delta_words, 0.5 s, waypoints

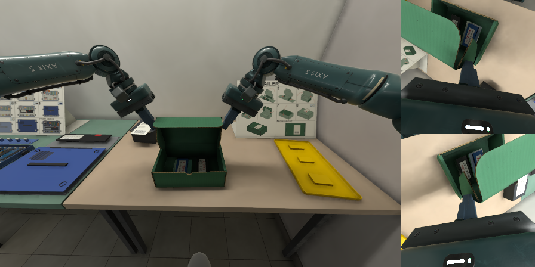R 83 218 398, -42 90 5, -90 -43 11, 0. L -158 217 394, 42 91 6, -90 42 -12, 0. Base. Camera 407, 0 54 84, 100 0 0

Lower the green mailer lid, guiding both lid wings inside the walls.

R left 2 down 37 near 43 tipaway 0 L right 2 down 37 near 43 tipaway 0 open 1 B500500500
